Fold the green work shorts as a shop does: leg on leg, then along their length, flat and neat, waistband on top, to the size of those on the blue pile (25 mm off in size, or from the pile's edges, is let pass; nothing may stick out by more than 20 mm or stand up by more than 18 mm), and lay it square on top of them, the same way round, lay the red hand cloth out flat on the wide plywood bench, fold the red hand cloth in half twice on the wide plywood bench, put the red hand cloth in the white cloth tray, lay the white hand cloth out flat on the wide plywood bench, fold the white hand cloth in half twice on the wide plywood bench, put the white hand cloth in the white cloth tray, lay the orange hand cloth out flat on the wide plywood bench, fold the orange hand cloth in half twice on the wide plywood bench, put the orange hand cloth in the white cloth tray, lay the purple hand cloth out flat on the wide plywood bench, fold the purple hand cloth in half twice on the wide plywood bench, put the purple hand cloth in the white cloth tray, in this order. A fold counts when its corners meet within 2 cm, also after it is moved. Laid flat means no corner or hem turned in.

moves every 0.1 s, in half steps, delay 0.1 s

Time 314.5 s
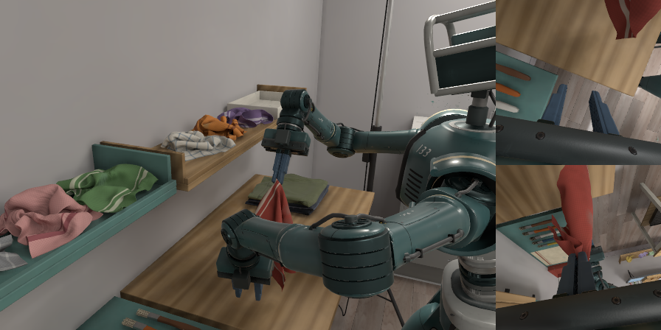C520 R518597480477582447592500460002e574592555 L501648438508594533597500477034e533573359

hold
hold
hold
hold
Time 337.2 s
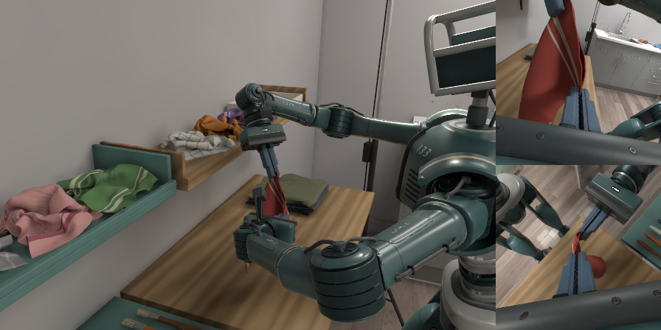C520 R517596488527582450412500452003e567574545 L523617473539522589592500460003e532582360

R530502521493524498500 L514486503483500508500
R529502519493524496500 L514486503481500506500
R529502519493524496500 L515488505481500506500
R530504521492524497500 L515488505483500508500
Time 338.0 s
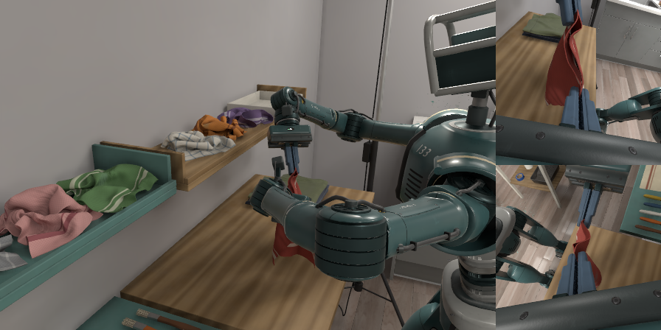C520 R531597496507575435401499488003e585585570 L529611475534550579592500460003e532567362

R531506518490524501500 L517488506483500508500e499450520
R531506518490522501500 L517488506481500506500
R529506517490522501500 L515488508481500506500
R529508517489522502500 L515488508483502508500
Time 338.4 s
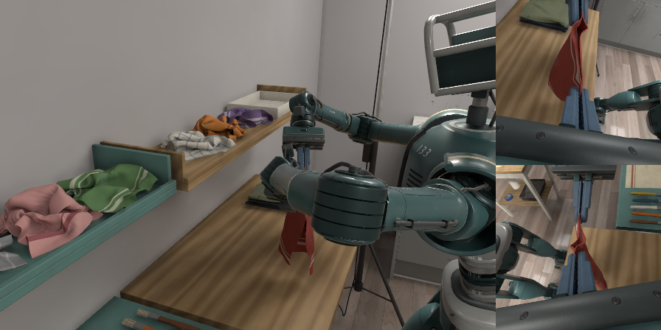C520 R538598500495570429400499506003e597589579 L533609477531562572592500460003e531557366

R532510517489522502500 L517488509483502508500
R532510517490524501500 L518488510483500508500
R532510517490524501500 L517488509483500508500
R531510515490522501500 L517488509484500507500
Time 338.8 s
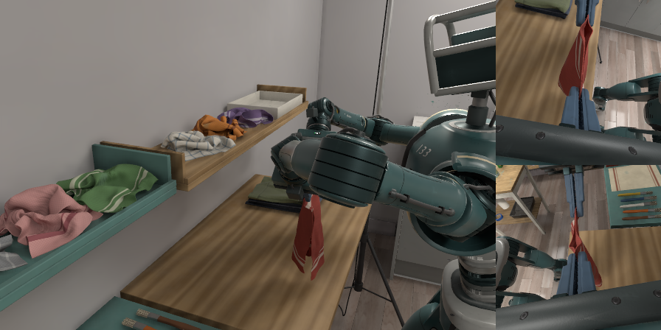C520 R545601504481564425403498524002e612592586 L536606479527573562592500460003e532547373

R528510515490520501500 L514488509484500507500
R522508512493516501500 L510492507489500505500
R514506509497510500500 L506494503491500503500
R505502506
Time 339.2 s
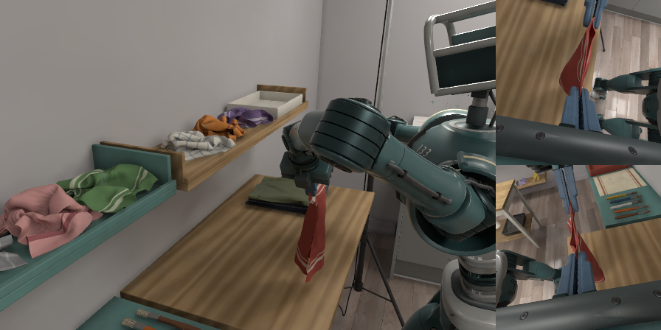C520 R551602506468558425408499538002e626593589 L539604481523581554592500460003e533538380

hold
hold
hold
hold
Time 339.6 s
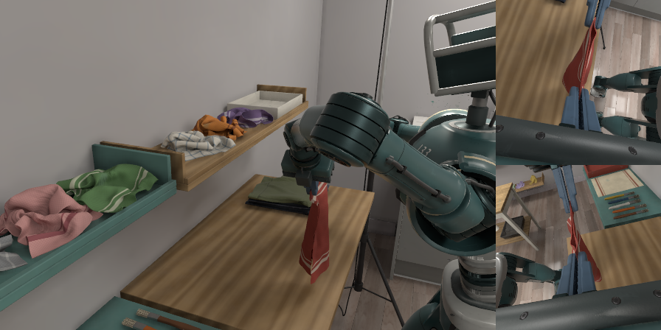C520 R552603506467557425408500540002e628593589 L540603481523582552592500460003e533537381

hold
hold
hold
hold
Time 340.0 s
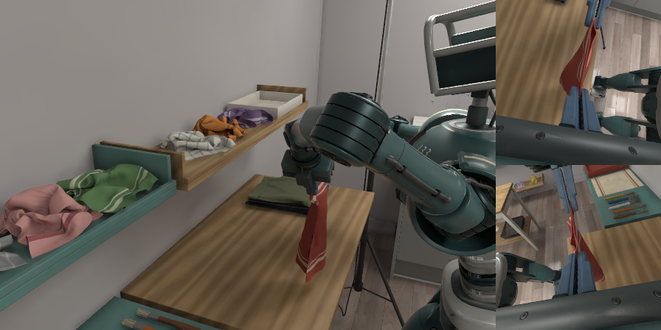C520 R552603506467557425408500540002e628593589 L540603481523582552592500460003e533537381

hold
hold
hold
hold
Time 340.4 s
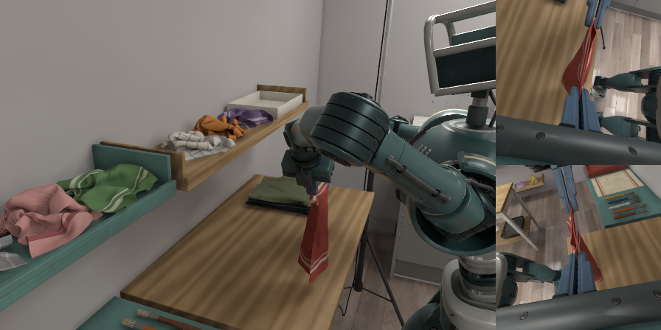C520 R552603506467557425408500540002e628593589 L540603481523582552592500460003e533537381

hold
hold
hold
hold
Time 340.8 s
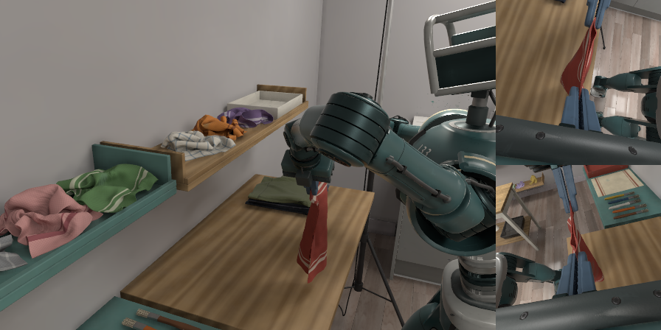C520 R552603506467557425408500540002e628593589 L540603481523582552592500460003e533537381

hold
R507504502 L506502495
R516508496501500499500 L516504491
R526514490e520492503 L527510485
